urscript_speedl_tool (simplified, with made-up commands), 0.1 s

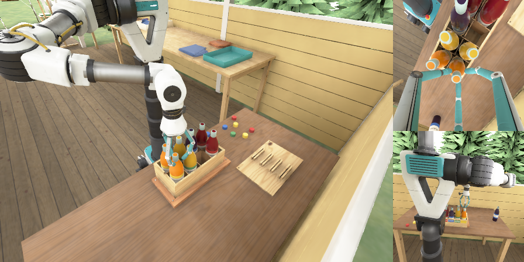R -67 526 448, 0 100 0, 67 0 -74, 38, tips 0 -26 199, 22 12 199, -22 12 199. Base. Camera 721, 1 66 76, 100 -2 0

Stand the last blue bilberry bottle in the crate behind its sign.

speedl(in_tool([0.000, -0.007, -0.017, 0.00, 0.00, 0.00]), a=5)
rq_move(200)
set_thumb([0.000, 0.000, 0.000])
set_index([0.000, 0.000, 0.000])
set_middle([0.000, 0.000, 0.000])
set_base([0.000, 0.000, 0.00])
